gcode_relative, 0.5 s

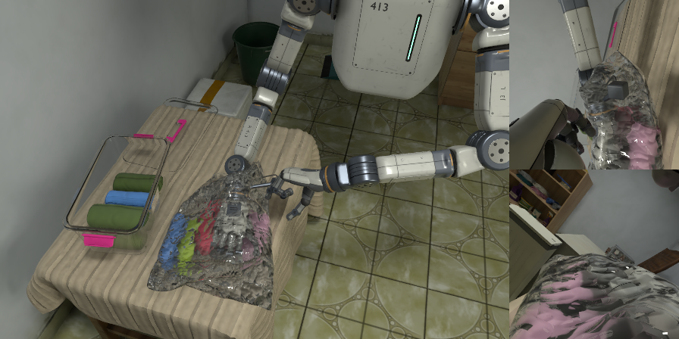R 426 -248 521, 46 9 -89, 86 19 46, 0, tips 64 95 80, 23 80 105, 4 84 111, -13 78 106, -32 69 91. L 341 -164 652, 44 -43 -79, 46 86 -22, 36, tips 15 -12 124, 15 -82 125, 7 -43 75, -10 -40 66, -21 -39 59. Camera 979 1 1458, -65 -23 -72, -31 95 -2

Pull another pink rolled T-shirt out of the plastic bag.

T1 M100 (index) 1.0 -0.6 0.1
T1 M100 (little) -0.1 -1.3 -0.8
T2 G91 G1 X20.6 Y9.6 Z-24.6 A2.0 B9.4 C17.9 S37.5
T2 M100 (thumb) -0.2 1.2 0.0
